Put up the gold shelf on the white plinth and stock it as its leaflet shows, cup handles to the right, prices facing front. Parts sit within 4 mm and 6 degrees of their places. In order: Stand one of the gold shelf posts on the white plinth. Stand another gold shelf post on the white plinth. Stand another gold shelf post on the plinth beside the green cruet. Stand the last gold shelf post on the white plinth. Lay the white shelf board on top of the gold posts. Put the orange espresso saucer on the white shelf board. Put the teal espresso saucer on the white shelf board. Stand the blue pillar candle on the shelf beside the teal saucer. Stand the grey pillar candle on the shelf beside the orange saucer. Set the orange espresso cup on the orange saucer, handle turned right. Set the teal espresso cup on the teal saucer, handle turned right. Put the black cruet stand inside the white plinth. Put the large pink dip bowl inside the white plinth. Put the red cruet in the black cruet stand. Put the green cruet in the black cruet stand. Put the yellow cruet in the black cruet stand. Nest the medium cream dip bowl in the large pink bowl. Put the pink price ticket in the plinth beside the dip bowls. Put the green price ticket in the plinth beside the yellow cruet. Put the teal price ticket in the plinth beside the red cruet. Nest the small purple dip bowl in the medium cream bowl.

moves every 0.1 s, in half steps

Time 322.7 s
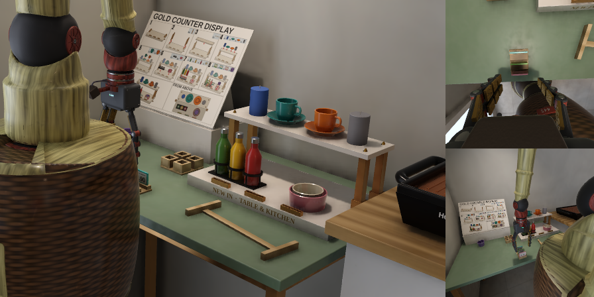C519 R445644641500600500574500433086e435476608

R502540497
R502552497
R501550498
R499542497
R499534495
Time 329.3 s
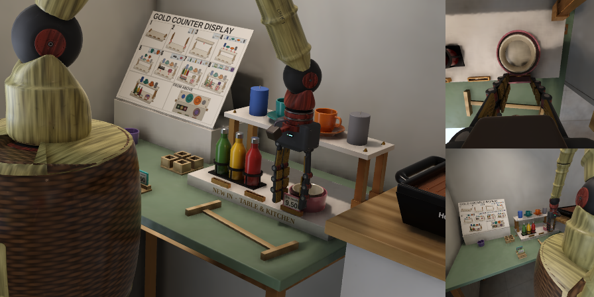C519 R547652609500600500574500433049e493495590

hold
R497502498500500500513
hold
hold
hold
hold
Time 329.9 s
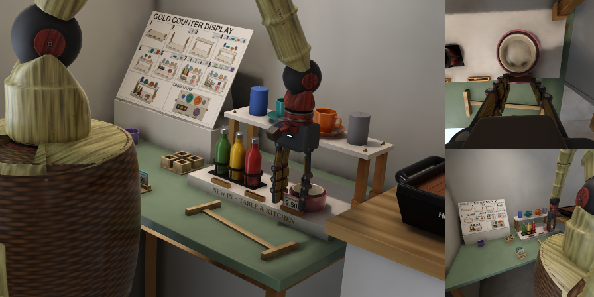C519 R547653609500600500574500433053e494496590

hold
hold
R497494501
hold
hold
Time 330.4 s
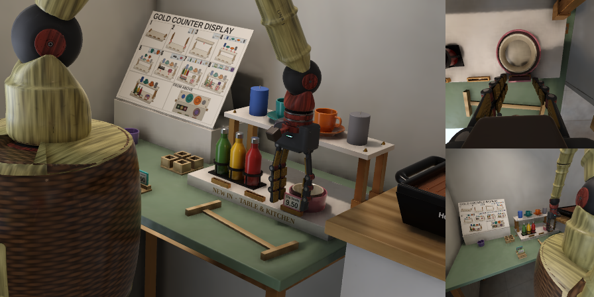C519 R547653609500600500574500433062e494496590

hold
R498474499
R496452500
R489438503
R473444507
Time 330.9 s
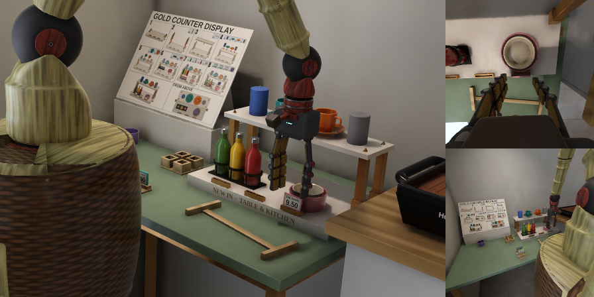C519 R546644610501600500574499433062e490490589

R447450520
R416460532
R391472543
R378480546
R372488548
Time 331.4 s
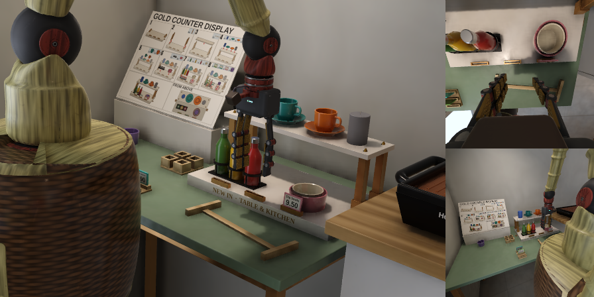C519 R522637619501600500574499433062e474480592

R370492547
R369494549
R371492550
R371494550
R371494550
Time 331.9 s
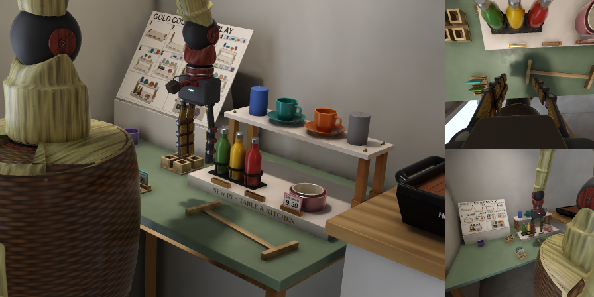C519 R489636632502600499574498433062e456474597

R371494550
R372494548
R378500546
R386508544
R407518536
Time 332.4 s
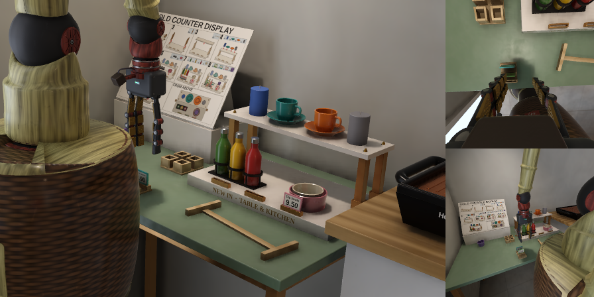C519 R458636643502600499574498433062e440472603

R431528527502498504500
R460534516
R483532506
R497518501
R501506498
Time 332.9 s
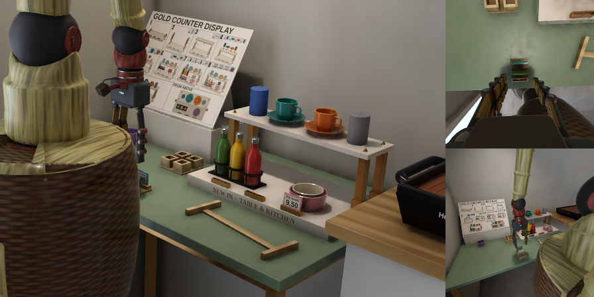C519 R451644646501600500575500434062e438477611

R501498498
hold
hold
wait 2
R504498498
hold
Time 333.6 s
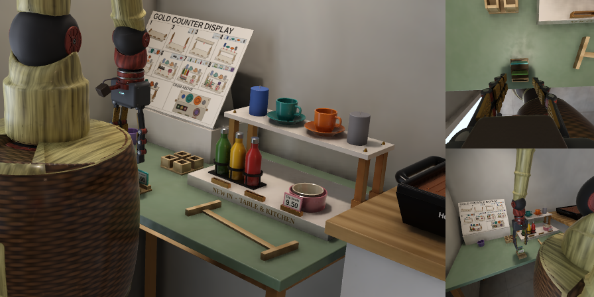C519 R451644646500600500575500434062e438477611

hold
hold
R501518498
R501540498
R500552496
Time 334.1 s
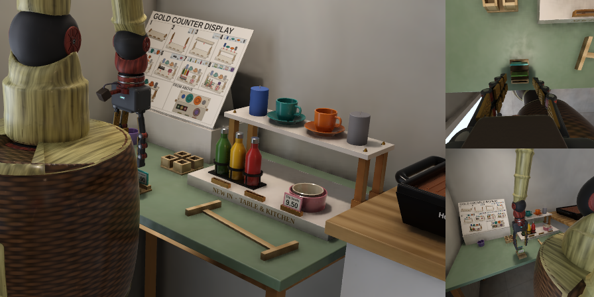C519 R451646647500600500575500434062e439480614

R501548498
R502542497
R500536496
R499520497
hold
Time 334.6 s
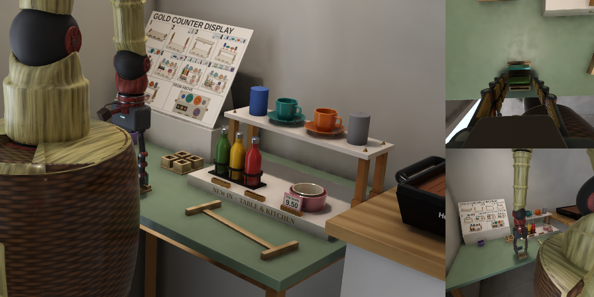C519 R451658646500600500575500434062e442488622

hold
hold
R501496498500502500483
hold
hold
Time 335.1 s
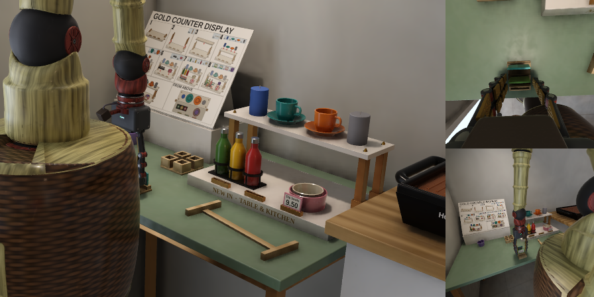C519 R451658646500600500574500433062e442488622

hold
hold
hold
hold
hold
hold
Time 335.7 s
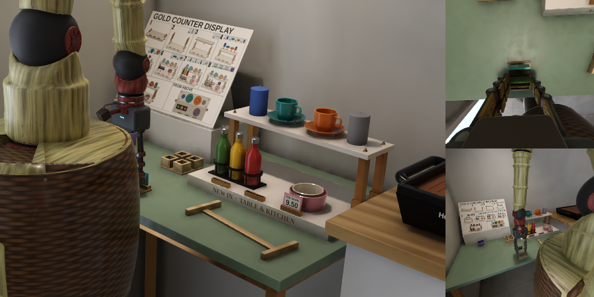C519 R451658646500600500574500433049e442488622

hold
R504476498
R508456498
R527442497
R551444495
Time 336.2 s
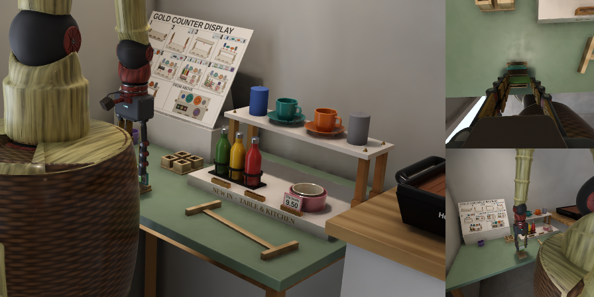C519 R454650646500600501574500433049e442483616

R587448498
R615458498
R632468496
R637476495
R636480494
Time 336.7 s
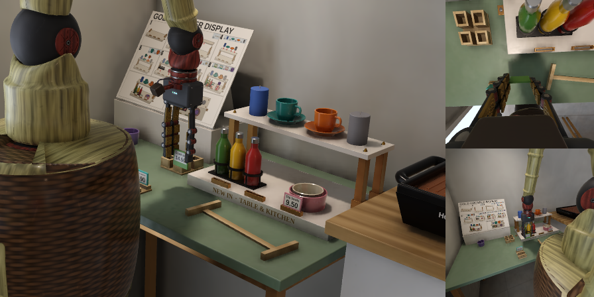C519 R481642646499600501574501433049e454479608

R628484496499498497500
R606494497
R580504498
R546516497
R520520498
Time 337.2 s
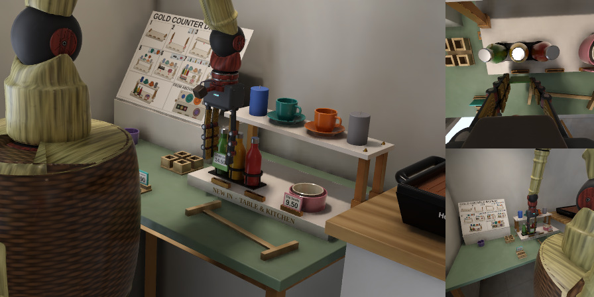C519 R506642646499600500575500433049e466483608

R503514499
R498504499
hold
hold
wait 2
R497498501
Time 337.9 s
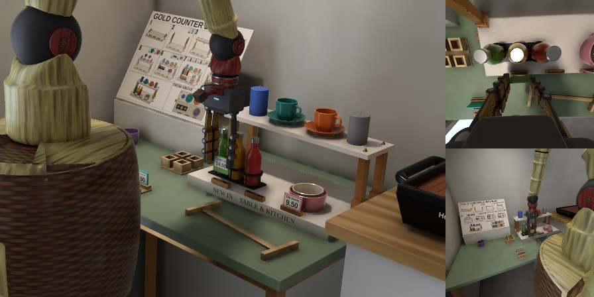C519 R506644646500600500575500434049e468484609

R496496500
hold
R498496499
hold
hold
hold
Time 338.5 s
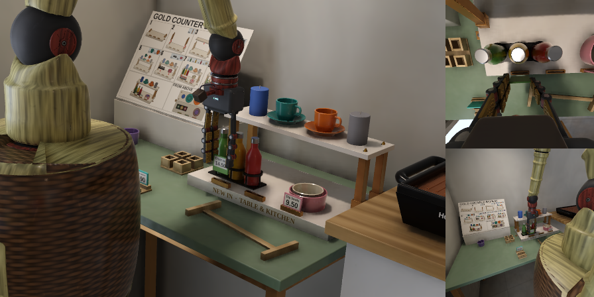C519 R506644646500600500575500434049e467484609

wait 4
R500510500
R502524501500502500500
R500530500
R499526497
R498524496
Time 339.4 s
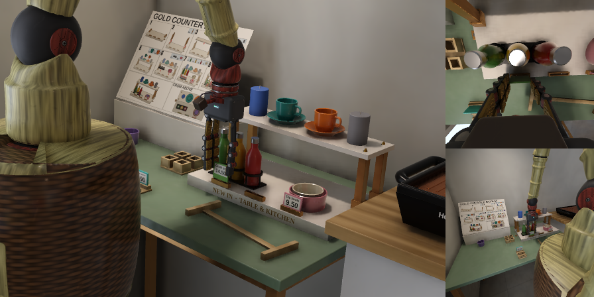C519 R506650646500600500574500433049e470488612

R498522499
R496522495
hold
hold
hold
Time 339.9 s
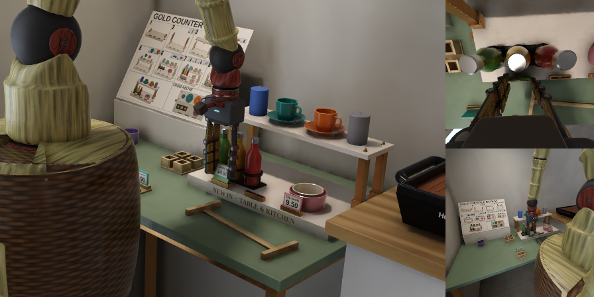C519 R507651648501600501574500433049e471490612

R490496489
R490484489
R494474494
R500470500
R500478500
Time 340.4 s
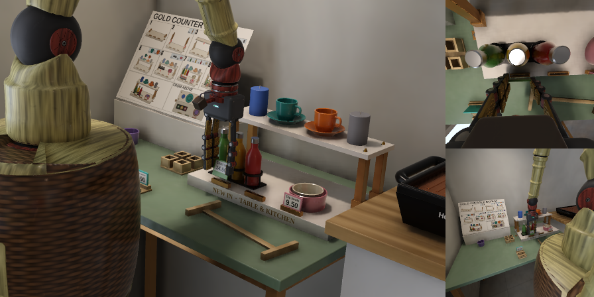C519 R506648646500600500574500433049e469487611

hold
hold
hold
hold
hold
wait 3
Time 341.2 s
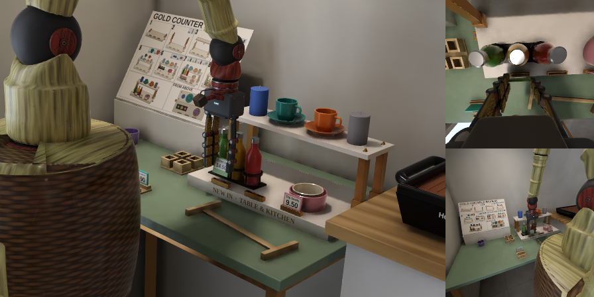C519 R506647646500600500574500433049e469487610

R496500495514500488500
R491504492526500476500
R490502489527500474500
R493496491521500480500e480500479
R498498496516500484500
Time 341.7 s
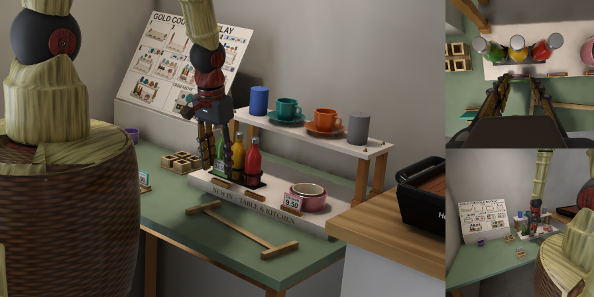C519 R505648645515597516574500433049e464485605

R500502496511500490500
hold
hold
hold
hold
